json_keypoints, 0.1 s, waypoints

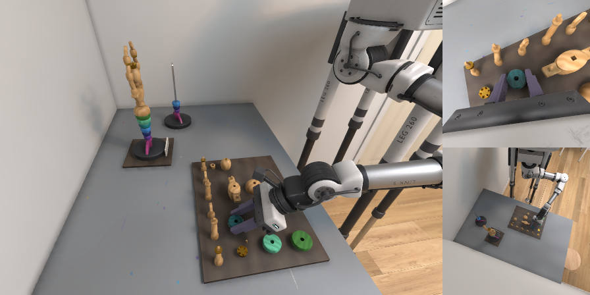R 685 138 28, 63 -33 -70, -46 -89 0, 37. Base. Camera 867 400 495, -35 -72 -60, -91 42 3
{"arm": {"points": [609.6, 178.5, 111.9, 698.7, 163.8, 27.9, 672.1, 113.1, 28.1]}, "base": [0.0, 0.0, 0.000]}

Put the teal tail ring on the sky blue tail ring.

{"arm": {"points": [609.8, 179.2, 135.6, 697.4, 160.8, 51.8, 673.6, 116.1, 52.0]}, "base": [-0.1, 0.2, 0.000]}
